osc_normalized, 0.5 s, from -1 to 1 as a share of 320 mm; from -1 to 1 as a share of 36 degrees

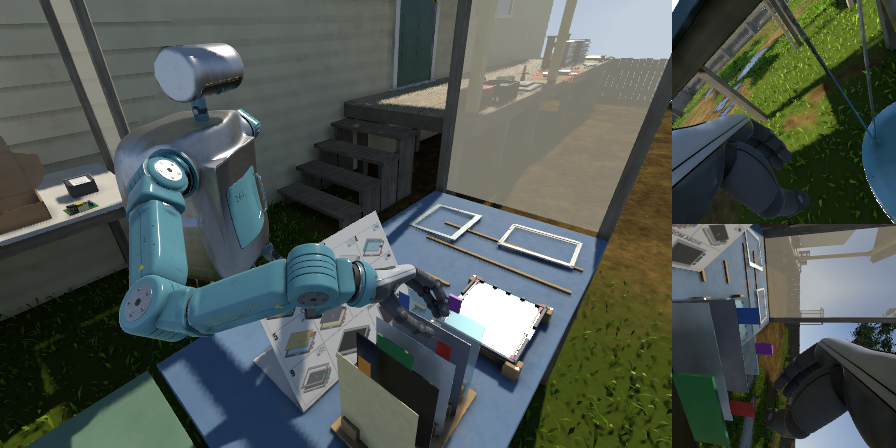R 616 -443 1144, 70 -20 -68, 43 88 19, 26, tips 15 26 124, 21 67 125, 4 67 125. L 90 256 613, 0 0 -100, -98 21 0, 40, tips 15 -19 125, 21 -75 125, 4 -75 126. Base. Camera 536 -846 1552, -15 85 -50, 99 15 -4

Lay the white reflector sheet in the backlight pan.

[0.041, -0.032, -0.126, 0.000, 0.000, 0.000, 0.45, 0.000, 0.000, 0.000, 0.000, 0.000, 0.000, 0.000, 0.000, 0.000, 0.000, 0.000, 0.000, 0.000, 0.000, 0.000, 0.15, 0.000, 0.000, 0.000, 0.000, 0.000, 0.000, 0.000, 0.000, 0.000, 0.000, 0.000, 0.000]
